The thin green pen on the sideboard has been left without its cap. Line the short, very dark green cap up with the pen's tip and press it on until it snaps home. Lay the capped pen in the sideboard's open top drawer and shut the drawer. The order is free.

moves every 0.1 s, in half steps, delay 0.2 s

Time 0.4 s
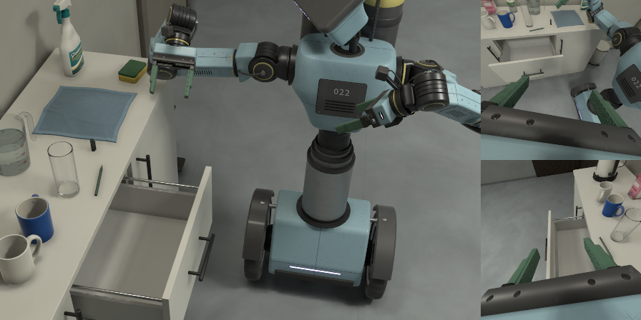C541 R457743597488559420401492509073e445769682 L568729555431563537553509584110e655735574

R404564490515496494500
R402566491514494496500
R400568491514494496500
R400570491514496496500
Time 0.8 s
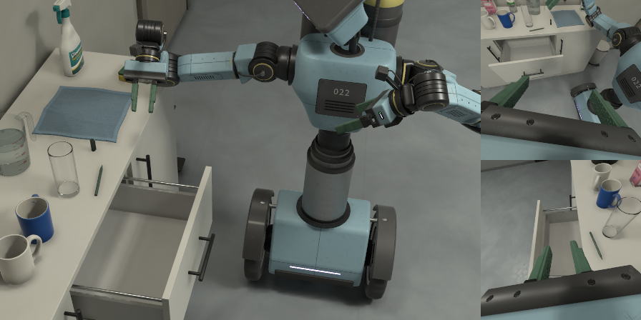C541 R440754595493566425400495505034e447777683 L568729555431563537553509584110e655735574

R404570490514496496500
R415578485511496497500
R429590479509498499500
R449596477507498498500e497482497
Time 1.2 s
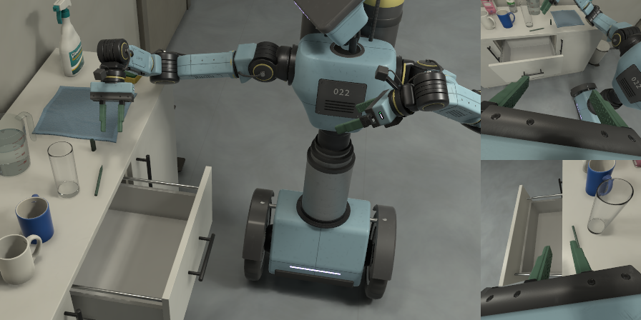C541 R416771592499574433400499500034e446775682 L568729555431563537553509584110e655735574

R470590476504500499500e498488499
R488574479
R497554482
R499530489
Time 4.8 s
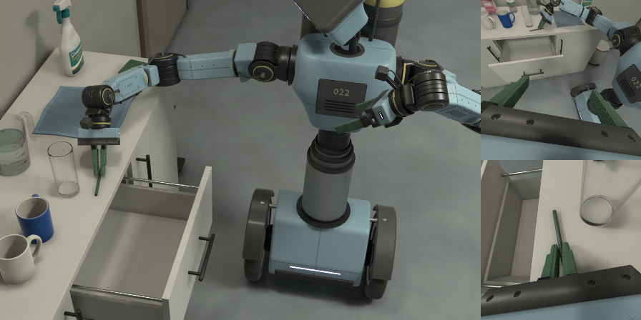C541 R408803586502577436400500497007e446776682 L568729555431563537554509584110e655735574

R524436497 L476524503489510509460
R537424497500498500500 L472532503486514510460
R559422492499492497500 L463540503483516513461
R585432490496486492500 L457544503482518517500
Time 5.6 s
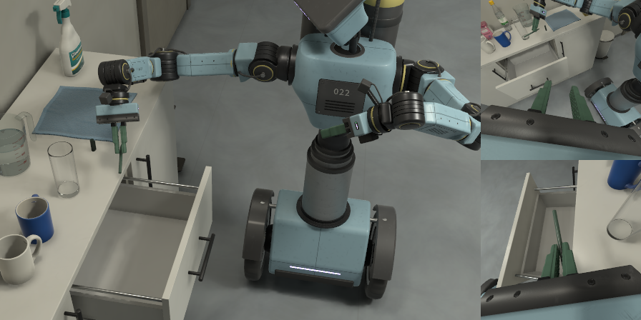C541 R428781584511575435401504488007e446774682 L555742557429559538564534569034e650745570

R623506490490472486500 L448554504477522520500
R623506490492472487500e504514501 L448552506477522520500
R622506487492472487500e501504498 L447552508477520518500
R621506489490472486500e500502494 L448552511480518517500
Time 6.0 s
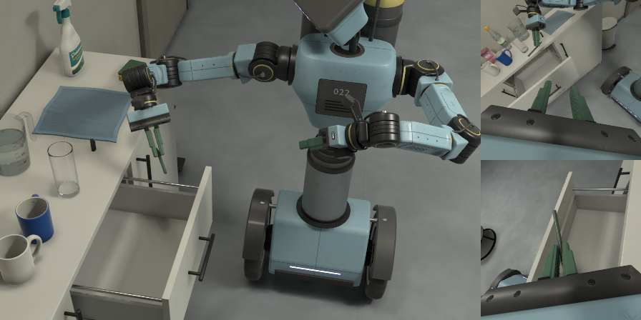C541 R455781582531568434406511468007e447781682 L544754558427555540568555549034e643755569

R621504489490472486500 L448550512482516515500
R619504490490474486500 L447546514484514512500
R606504490491476489500 L451542516489510509500
R591504492492480491500 L456538519492508506500
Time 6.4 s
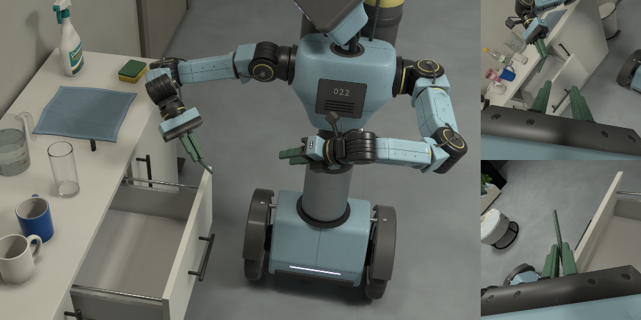C541 R482782580551561439416517448007e447780681 L532765560426552543565570529034e635763569

R570504493494484492500 L463530517494504504500
R546502496496490494500 L470522515
R522500497497494497500e497492495 L477516513
R507500498e499496497 L484512510500500500500
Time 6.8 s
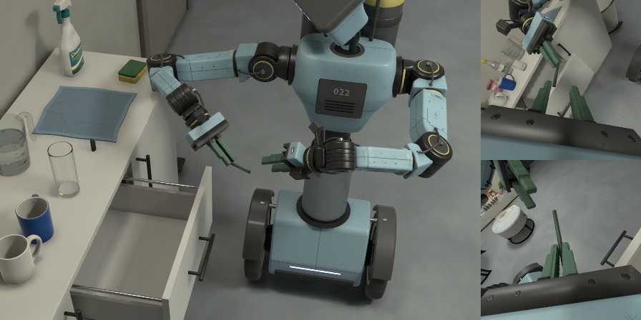C541 R502783578564554445427520435007e446774678 L522773564426551544563575520034e627767570

Re499500502 L490506505
hold
hold
hold
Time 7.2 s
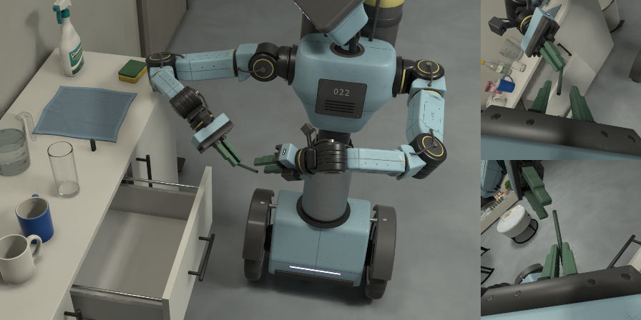C541 R505783578566552446429520433007e445773677 L518776567426551544563575519034e625769571

L488510505500500500494
L475518511498498499500
L468524515
L467524517497498501500
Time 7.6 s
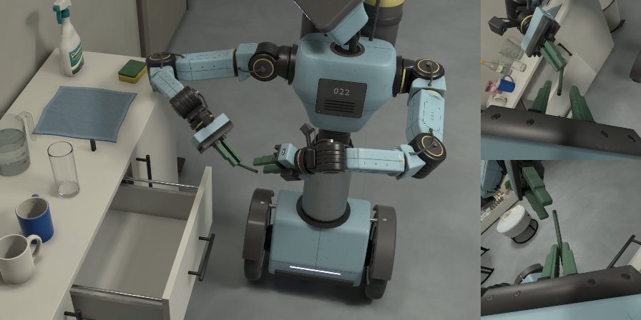C541 R505783578566552446429520433007e445773677 L517777567426551544563575519029e624769571

L470522514
L475518511498498499500
L485510506
hold
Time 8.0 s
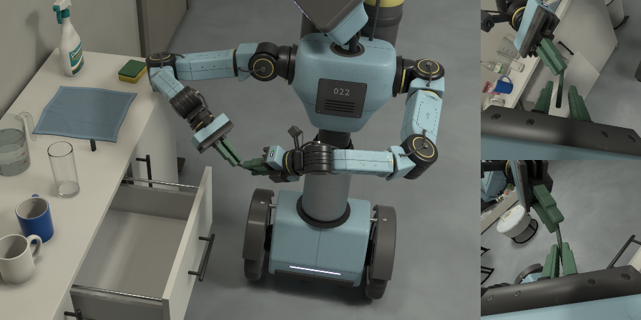C541 R505783578566552446429520433007e445773677 L510782570425551542562576519028e619771572

L500500500
L500500500500500500472
hold
hold
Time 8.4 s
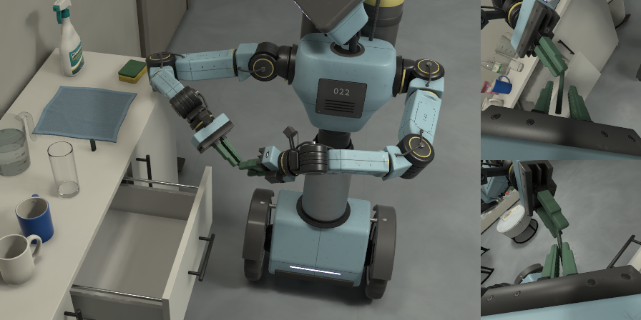C541 R505783578566552446429520433007e445773677 L508783571425552541563576519028e618771573

hold
hold
hold
R500500500500500500519
hold
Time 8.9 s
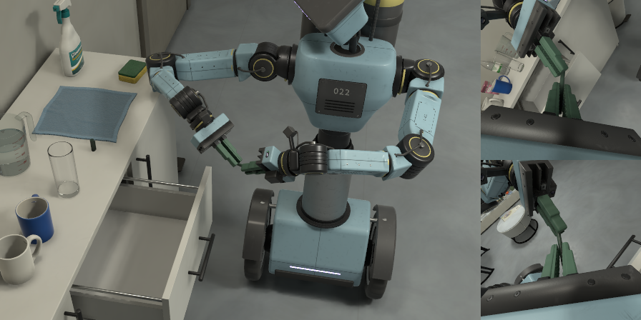C541 R505783578566552446429520433007e445773677 L508783571425552541563576519007e618771573

hold
hold
R492494506
R480480517500502500500
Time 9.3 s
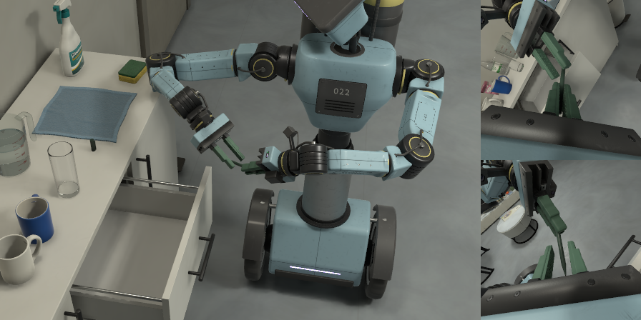C541 R505783578566552446429520433026e445773677 L508783571425552541563576519007e618771573

R458472524500510500500
R433468525502526501500
R410466517505542504512
R399464507505554504500
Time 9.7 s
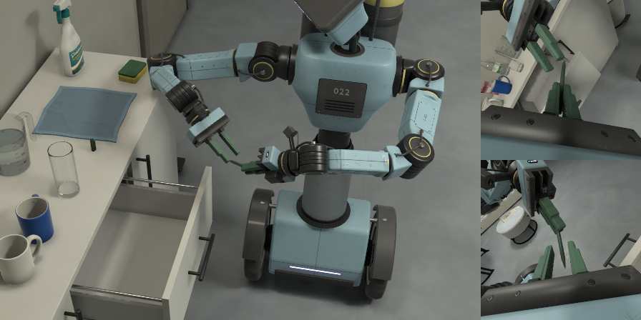C541 R500779581564552443427519435026e446777680 L508783571425552541563576519007e618771573

R391464498504560506500
R388462495506562506500
R390462496506562506500 L499500497502498501500
R391466500504562506500 L498500493504494499500
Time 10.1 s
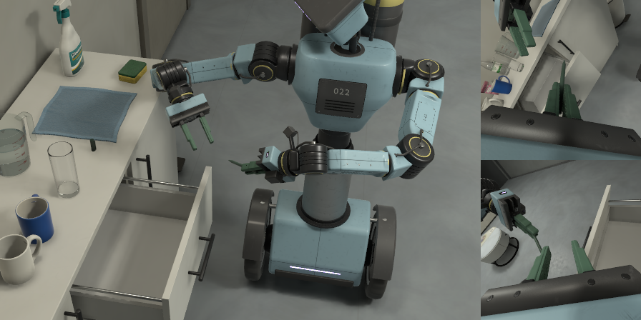C541 R479772583537555426407518467038e449784685 L508783571425552541563576519007e618771573

R394472508504562506500 L495498490507490498500
R400478516504562506500 L492498487508488496500
R410484523504562506500 L490498484509486497500
R418494532506562506500 L489498482512484495500
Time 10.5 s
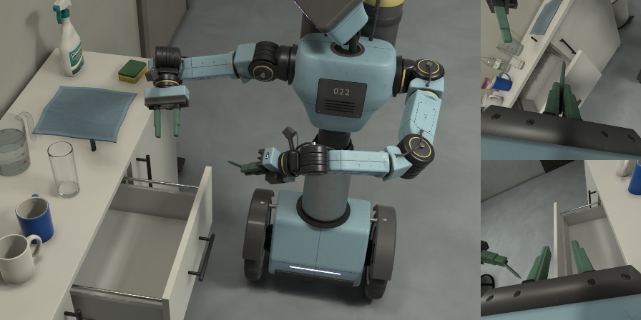C541 R455764583498559419402515513038e448779685 L508783570424551540562575524007e618771573

R426504541506562506500 L488498479514482496500
R433512552504562506500 L487496477516480497500
R441518559504562506500 L485498474516478495500
R447524565506562506500 L485498476516478495500
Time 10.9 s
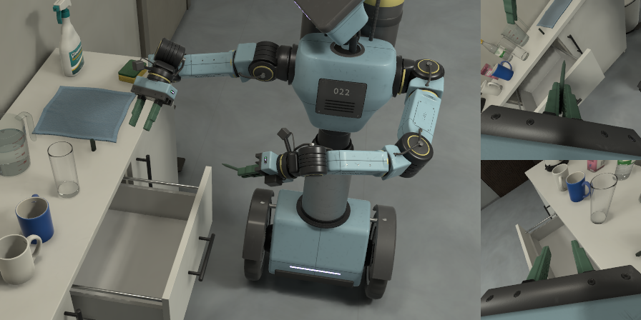C541 R436763590461561431418510556038e447776685 L505782566421550535561570538007e617770573

R449526567506562506500 L487496477514480496500
R451526568506562506500 L490496480512482495500
R446534562506560506500 L491498482510484495500
R436548555507556504500e499496508 L492500485509486497500
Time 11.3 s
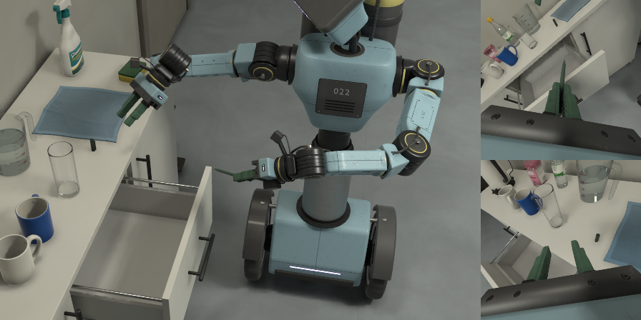C541 R424767604432560459452505587038e447777686 L502782560418549528556562555007e615768573

R435562540505542504500e503502511 L492500487507490498500
R446574518503522503500 L494498492507492498500
R459570503500510500500 L497498495504494499500
R471554499500502500500 L499500497
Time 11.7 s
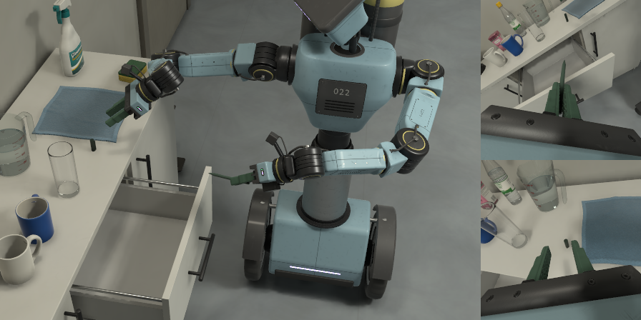C541 R410777616420559491489500599038e448777688 L500782557416550523551556565007e614767574

R484534499
hold
hold
hold
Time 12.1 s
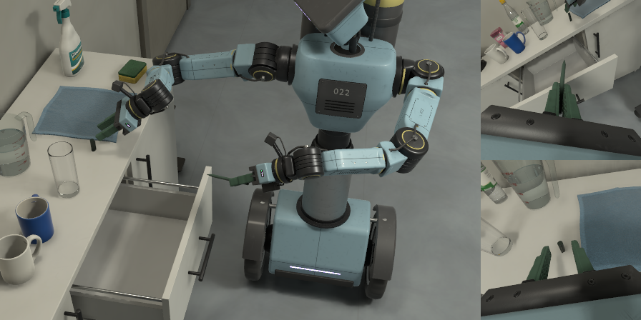C541 R404789616419558495493500600038e449781690 L500781556416550521549555567007e613767574

hold
R492514499500500500492
R484528497
R478536497
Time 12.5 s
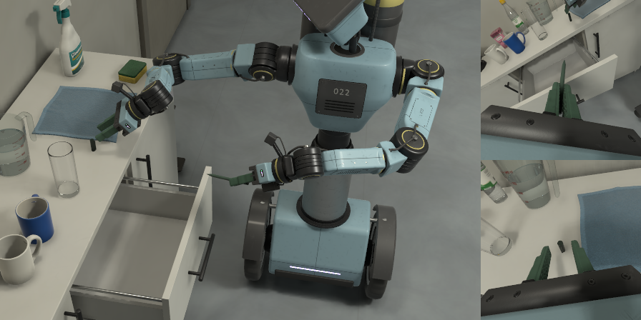C541 R403790616419558494493500600038e449781690 L500781556416549521549555567007e613767574

R478536497
R480532496
R484524497
R492512499
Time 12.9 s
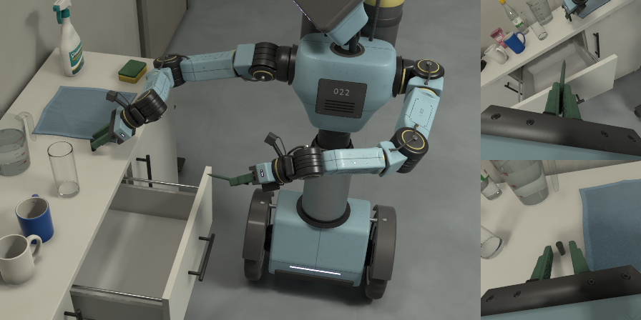C541 R399798615419559495493500600030e450783691 L500781556416549521549555567007e613767574

R498506499
hold
R500500500500500500470
hold
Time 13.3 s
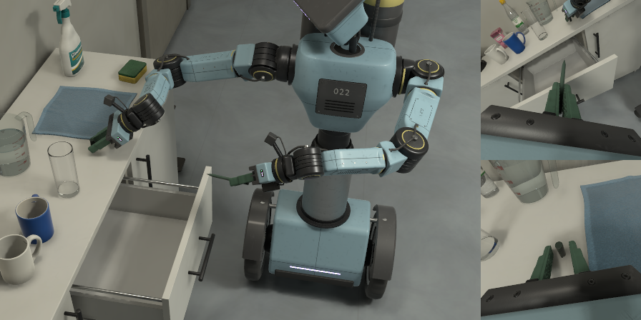C541 R397800615419559494493500600030e450783691 L500781556416549521549555567007e613767574

hold
hold
hold
hold
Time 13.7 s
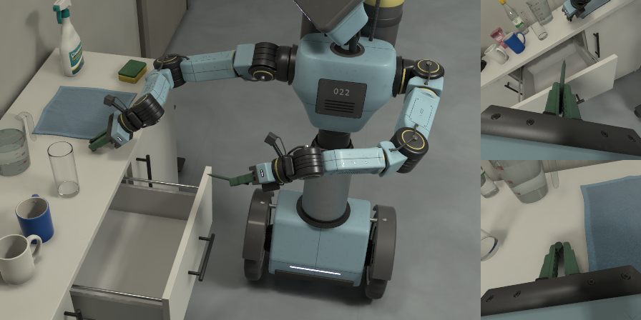C541 R397800615419559494493500600011e450783691 L500781556416549521549555567007e613767574

R506480500
R515456501
R523432501
R532418498497500497500
R548422488490502484500
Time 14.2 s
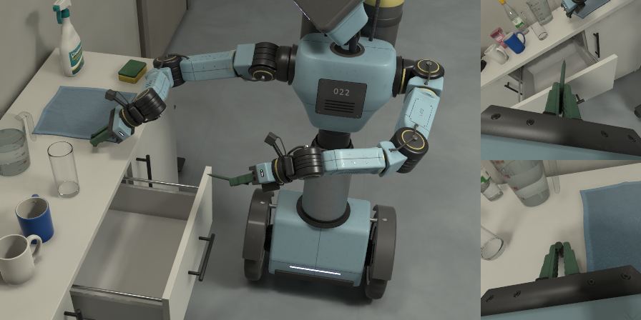C541 R399794615419559494493500600011e450782690 L500781556416549521549555567007e613767574

R564436477485502470500
R570470466479500460500e487446477
R568502459478500453500e490460484 Le500494500
R567518455474502450500
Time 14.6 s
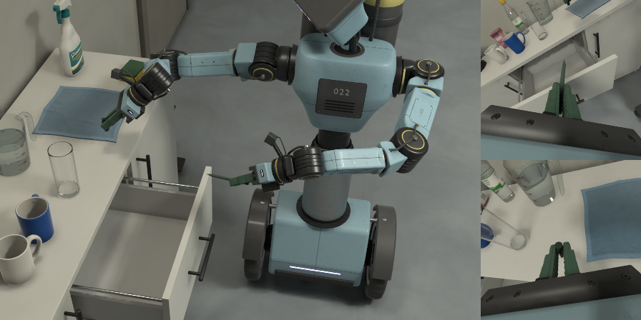C541 R411778612429569489495510599011e447775685 L500781556416549521549555567007e613767574

R567518455472502449500
R569518455472502449500
R567516455474502450500
R567514455474500450500
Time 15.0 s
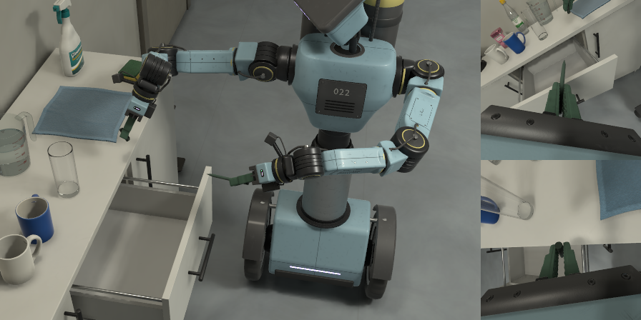C541 R426782602459588475503529596011e445769682 L500781556416549521549555567007e614766574

R567514455472500449500
R567512455472500449500
R567512456474502450500e504528506
R567510456474502450500
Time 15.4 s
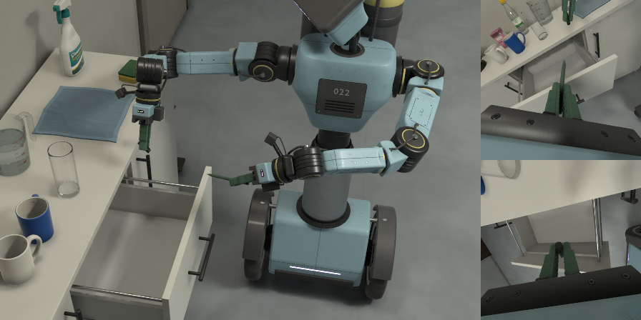C541 R441785592494590457519543588011e445770682 L500781556416549521549555567007e614766574

R567510455472502449500
R570506453472502449500
R572504452474500451500
R574498453480500464500
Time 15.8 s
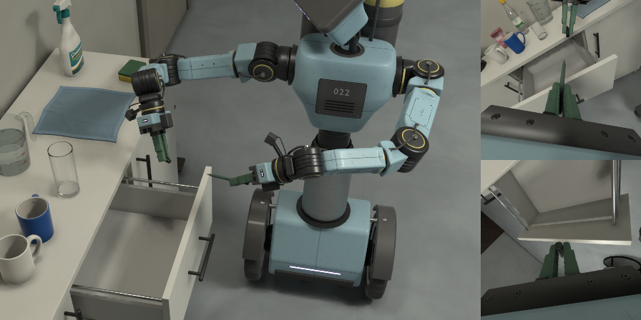C541 R454787584523579442536548580011e447777682 L500781556416549521549555567007e614766574

R573492456488502479500
R560490465493502489500
R541492478
R518496489
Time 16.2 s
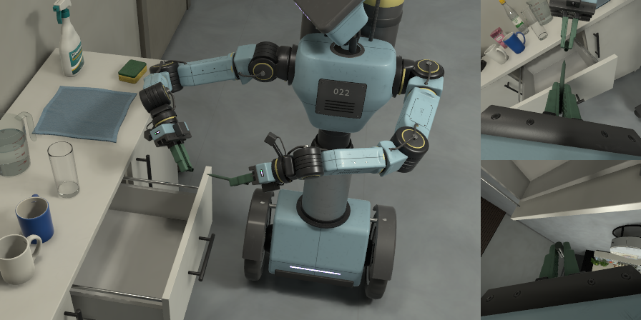C541 R473786573542560432551547572011e448783680 L500781556416549521549555567007e614766574

hold
hold
R500502500
hold
R506500496
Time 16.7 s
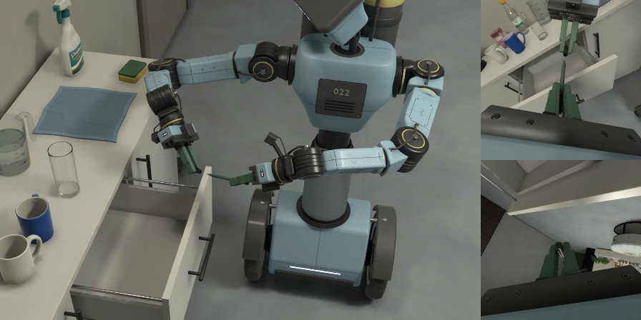C541 R476785571543559431551547572011e447779678 L500781556416549521549555567007e614766574

R514498490
R522496484
R524494485499498502500
R524494485
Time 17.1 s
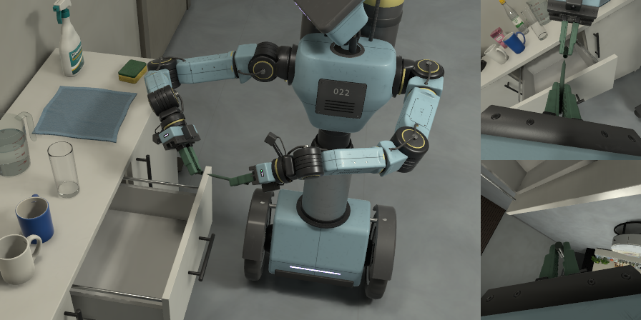C541 R478785570543559431551547572011e446777678 L500781556416549521549555567007e614766574

R526494485500500500500
R523494487
R523496488
R520498490
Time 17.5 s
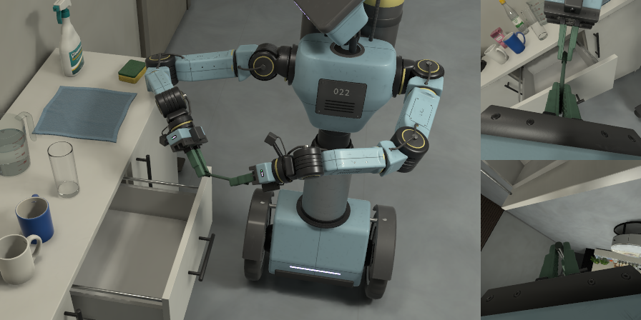C541 R483784566543559431550548572011e445773674 L500781556416550521549555567007e614766574

R518496491
R518496491
R520496490
R522496490
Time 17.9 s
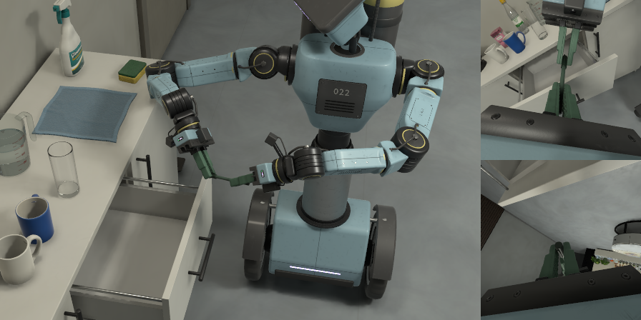C541 R487784564542559431550548572011e446777669 L500781556416550521549555567007e614766574

R526496490
R526496492
R523496493
hold
